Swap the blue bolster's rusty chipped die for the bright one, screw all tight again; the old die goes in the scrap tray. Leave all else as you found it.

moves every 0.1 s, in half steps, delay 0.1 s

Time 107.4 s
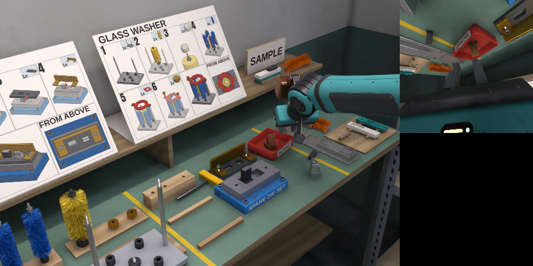C530 R560665527492579561401499488028

R568518394478518498497
R558518412480516499500
R544514432484514499500
R524508460
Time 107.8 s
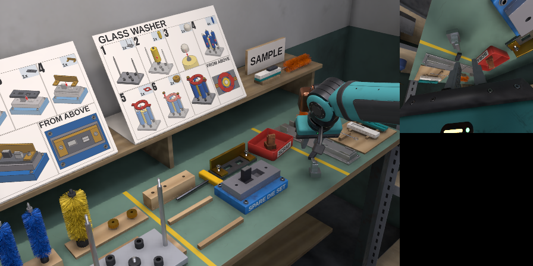C530 R573667508499586551400499499025

hold
hold
hold
hold
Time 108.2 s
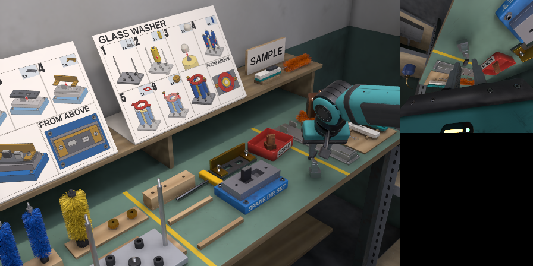C530 R576669503501588547400499503025

R502518502
R502538506
R500548510
R500544512
